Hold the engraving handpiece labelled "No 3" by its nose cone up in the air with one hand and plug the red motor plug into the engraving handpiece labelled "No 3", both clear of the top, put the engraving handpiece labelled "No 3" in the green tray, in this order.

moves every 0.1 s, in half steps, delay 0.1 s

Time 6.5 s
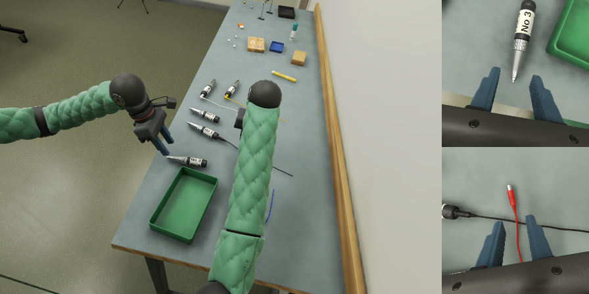C547 R535653402497597522598507482028e510649275 L474653386543590494486500401040e352672426

hold
R499498496
hold
hold
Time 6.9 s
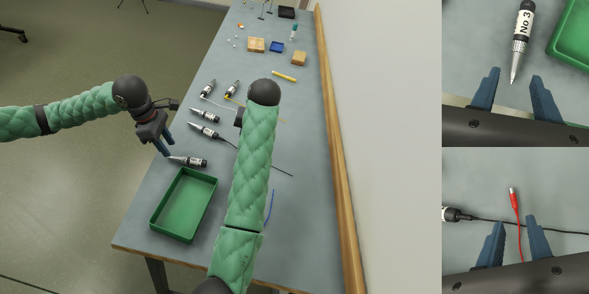C547 R535653402497598522598507482028e510648277 L474653385542591494486500401040e353671427

R499496498
R499494496 L499494496
hold
hold
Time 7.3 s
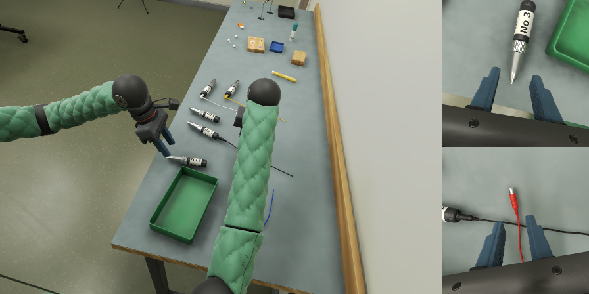C547 R535653402497598522598507482028e510648277 L474653385542591494486500401040e353670427

hold
R500500503502500499500 L502500496
R500506507 L505506496
R501514512504500499500 L508516497
R502522516 L512522496
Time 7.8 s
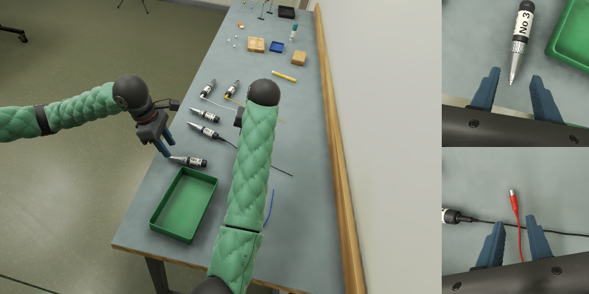C547 R535654403497597522598507482028e509648277 L475654385542591494486500401040e353671426

R502528516504500499500 L514528495
R502530516504500499500 L516532495
R501528512 L514530495
R499520506502500499500 L511522494
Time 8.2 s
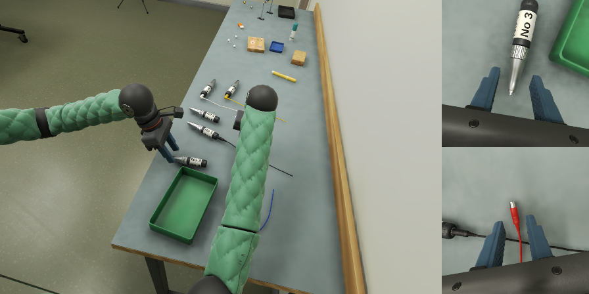C547 R536660407498597525598507482028e508650278 L478660385542591494486500401040e353673425

R498514501 L506512495
R499506498 L505506496
hold
R500498497
